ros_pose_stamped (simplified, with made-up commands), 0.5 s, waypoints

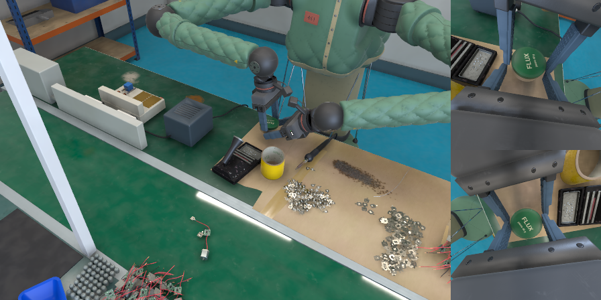R 676 71 66, 0 18 -98, 100 0 0, 64. L 676 88 42, 0 -82 -57, -100 0 0, 74. Camera 1568 524 822, -61 -43 -66, -57 82 -2
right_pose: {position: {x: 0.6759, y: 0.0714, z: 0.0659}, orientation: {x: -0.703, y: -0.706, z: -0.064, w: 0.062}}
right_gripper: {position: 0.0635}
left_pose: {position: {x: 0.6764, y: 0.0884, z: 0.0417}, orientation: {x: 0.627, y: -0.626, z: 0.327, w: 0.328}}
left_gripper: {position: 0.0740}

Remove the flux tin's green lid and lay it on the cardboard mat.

right_pose: {position: {x: 0.6757, y: 0.0716, z: 0.0654}, orientation: {x: -0.704, y: -0.705, z: -0.063, w: 0.061}}
right_gripper: {position: 0.0520}
left_pose: {position: {x: 0.6762, y: 0.0885, z: 0.0415}, orientation: {x: 0.627, y: -0.627, z: 0.327, w: 0.326}}
left_gripper: {position: 0.0460}
